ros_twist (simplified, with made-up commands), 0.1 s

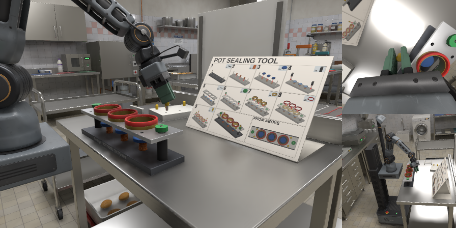R 439 -214 152, 29 -33 -90, -74 -67 1, 13. Base. Camera 24 -754 273, 60 76 -24, 78 -62 -1

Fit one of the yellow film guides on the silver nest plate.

twist: {linear: {x: -0.145, y: -0.151, z: -0.022}, angular: {x: 0.01, y: -0.04, z: -0.06}}
gripper: {position: 0.007}
cmd_vel: {linear: {x: 0.000, y: 0.000}, angular: {z: 0.00}}
